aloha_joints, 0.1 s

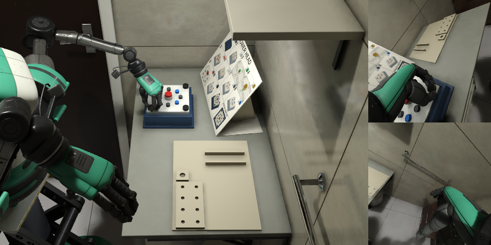R joints 131 50 -64 84 -94 115 -147, 438 -272 547, 0 0 -100, 100 0 0, 96, tips 15 -12 123, 21 106 124, 4 106 125, -13 107 122, -28 104 102. L joints 79 121 -90 115 119 -45 -47, 311 492 92, -1 0 -100, -90 44 1, 17, tips 16 -28 124, 24 -59 125, 6 -62 125, -10 -40 63, -21 -40 57. Torso joints 265. Base. Camera 665 -671 1154, -13 71 -69, 98 19 1
[1.376, 2.120, -1.567, 2.009, 2.084, -0.788, -0.828, 0.18, 0.016, -0.028, 0.124, 0.024, -0.059, 0.125, 0.006, -0.062, 0.125, -0.010, -0.040, 0.063, -0.021, -0.040, 0.057, 2.283, 0.870, -1.109, 1.474, -1.638, 1.999, -2.559, 1.00, 0.015, -0.012, 0.123, 0.021, 0.106, 0.124, 0.004, 0.106, 0.125, -0.013, 0.107, 0.122, -0.028, 0.104, 0.102, 0.265, 0.000, 0.000, 0.000]

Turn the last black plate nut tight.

[1.447, 2.031, -1.589, 1.882, 2.197, -1.007, -1.168, 0.02, 0.016, -0.041, 0.120, 0.022, -0.052, 0.122, 0.006, -0.055, 0.122, -0.010, -0.040, 0.060, -0.020, -0.041, 0.055, 2.283, 0.871, -1.109, 1.474, -1.638, 1.999, -2.559, 1.00, 0.015, -0.012, 0.123, 0.021, 0.106, 0.124, 0.004, 0.106, 0.125, -0.013, 0.107, 0.122, -0.028, 0.104, 0.102, 0.265, 0.000, 0.000, 0.000]
